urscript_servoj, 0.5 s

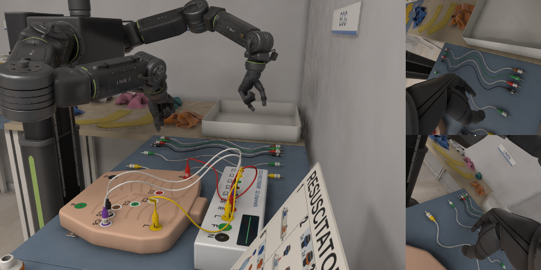R joints 63 64 -71 135 94 -58 -34, 340 -111 166, 7 4 -100, -12 99 3, 20, tips 13 17 105, 13 62 105, 5 36 62, -8 34 55, -18 33 50. L joints 110 13 -128 65 -53 77 13, 604 103 191, 44 -23 -87, 79 -37 50, 20, tips 13 -17 104, 13 -62 105, 5 -37 62, -8 -34 55, -18 -33 50. Torso joints 729. Base. Camera 662 -994 431, -21 93 -30, 98 22 0
servoj([1.1081, 1.1111, -1.2476, 2.3592, 1.6436, -1.0173, -0.5857]) # right
rq_move(193) # right
set_thumb([0.013, 0.017, 0.105]) # right
set_index([0.013, 0.062, 0.105]) # right
set_middle([0.005, 0.036, 0.062]) # right
set_ring([-0.008, 0.034, 0.055]) # right
set_little([-0.018, 0.033, 0.050]) # right
servoj([1.9185, 0.2289, -2.2387, 1.1346, -0.9325, 1.3447, 0.2193]) # left
rq_move(192) # left
set_thumb([0.013, -0.017, 0.104]) # left
set_index([0.013, -0.062, 0.105]) # left
set_middle([0.005, -0.037, 0.062]) # left
set_ring([-0.008, -0.034, 0.055]) # left
set_little([-0.018, -0.033, 0.050]) # left
set_torso([0.729])
set_base([0.000, 0.000, 0.0000])

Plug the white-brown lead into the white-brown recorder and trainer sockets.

servoj([1.1561, 0.5742, -1.3542, 2.0968, 1.7011, -1.0965, -0.0877]) # right
set_index([0.012, 0.062, 0.106]) # right
set_little([-0.017, 0.033, 0.050]) # right
servoj([1.9587, 0.2188, -2.4241, 1.2951, -1.2958, 1.2507, 0.0988]) # left
set_base([0.000, 0.000, -0.0003])
